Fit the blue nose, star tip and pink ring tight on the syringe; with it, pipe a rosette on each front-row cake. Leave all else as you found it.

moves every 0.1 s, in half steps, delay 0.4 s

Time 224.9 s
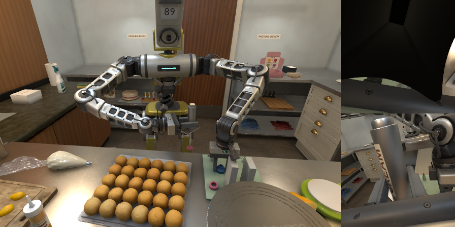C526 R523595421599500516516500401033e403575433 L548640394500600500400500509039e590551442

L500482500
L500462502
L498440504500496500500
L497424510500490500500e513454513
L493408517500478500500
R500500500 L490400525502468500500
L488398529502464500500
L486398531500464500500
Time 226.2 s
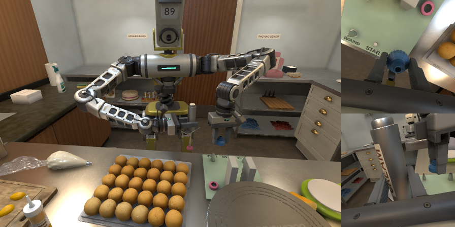C526 R523595421599500516516500401033e403575433 L546608400500600500401500484039e596533449

L447416532502464500500e470448504
L448426530502466500500e466448503
L450434528500468500500e465454505
L454442525500472500500
L460450521500476500500
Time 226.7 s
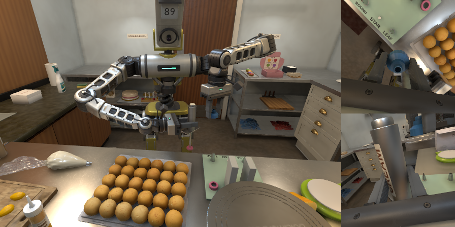C526 R523595421599500516516500401033e403575433 L536580410500600499415500448039e594519453

L469460516500480502500
L477470514500486502500
L487484507500492500500
hold
hold
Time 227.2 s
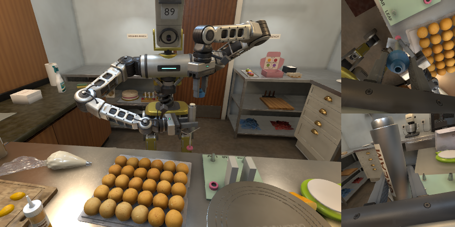C526 R523595421599500516516500401033e403575433 L523562417500600500433500426039e585508455

L500500500
L498504502
L492524505
L487546509
L491554507e499510490
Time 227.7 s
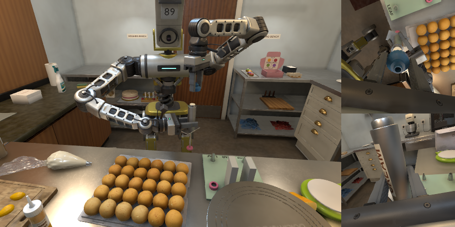C526 R523595421599500516516500401033e403575433 L520558419500600500438500421039e583505455

L496550504e501510490
L500538500e503510492
L500530500
L500520500
L500514500
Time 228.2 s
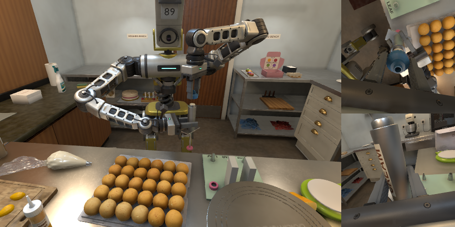C526 R523595421599500516516500401033e403575433 L518566420500600500438500421039e582507453

L500510500
L500508500
L500506500
L500504500
hold
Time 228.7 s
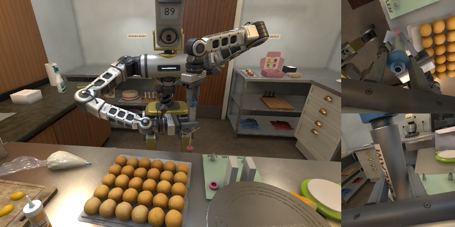C526 R523595421599500516516500401033e403575433 L518574420500600500438500421039e583509451

hold
L500502500500528500500
L500502500500558500500
L500502500500576500500e505516492
L500502502500578500500
L500502502500560500500
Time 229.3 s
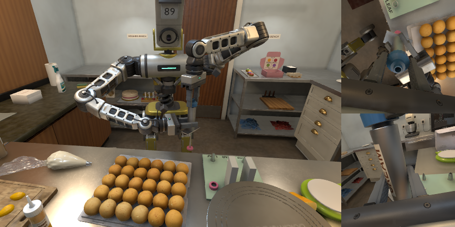C526 R523596421599500516516500401033e403575433 L518575420500600500438500421039e583510451

L500502500500540500500
L500502500500532500500
L500502500500528500500
L500502502500528500500
L500502502500532498500
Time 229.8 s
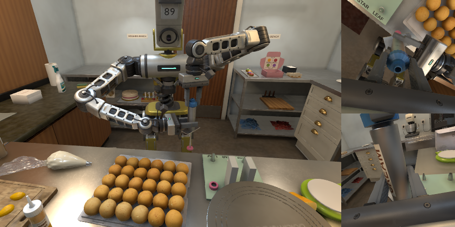C526 R523596421599500516516500401033e403575433 L518575420500600500405500469039e584514449

L500502502500552498500e500506496
L500504500500572500500
L502504500500582500500
L502502502500582500500e503516492
L502502502500574498500
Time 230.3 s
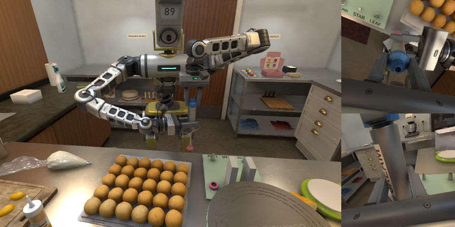C526 R523595421599500516516500401033e403575433 L518575420500600500400500496039e585516448

L500502502500562498500
L502504502500540500500
L502504500500522500510
L502502502500510498509
hold
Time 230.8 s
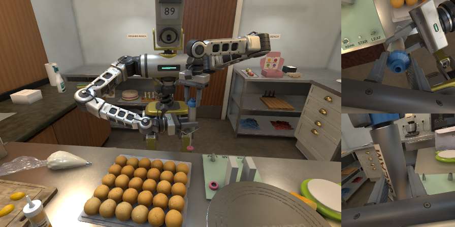C526 R524595421599501516516500401033e403574433 L518575420500600500421500561039e586520446

L498500500500500500500
L500500500500494500500
L500500500500472500500
L500498500500444500500e497484508
L500498498500418500500
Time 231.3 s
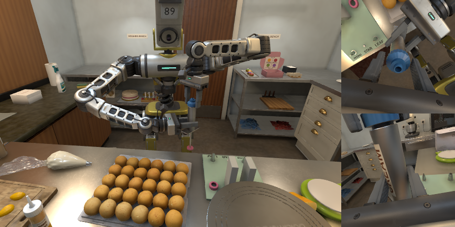C526 R523595421599500516516500401033e403574433 L518576421500600500435500576048e586522446

L500498500500402500500
L500498500500394500500e497474512
L502500500500394500500
L502500498500394500500
L500500500500394500500e493474514
